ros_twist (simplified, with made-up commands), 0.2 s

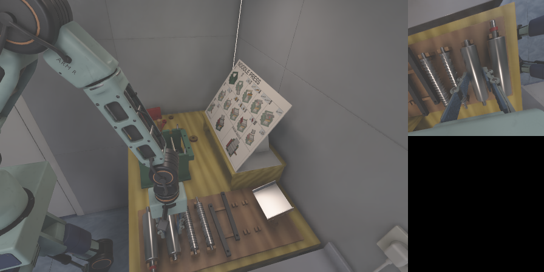R 428 -50 47, 0 0 -100, -100 0 0, 38. Base. Camera 406 -412 700, 24 75 -62, 96 -27 4

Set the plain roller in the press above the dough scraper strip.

twist: {linear: {x: 0.000, y: 0.002, z: 0.047}, angular: {x: 0.00, y: 0.00, z: 0.00}}
gripper: {position: 0.027}
cmd_vel: {linear: {x: 0.000, y: 0.000}, angular: {z: 0.00}}
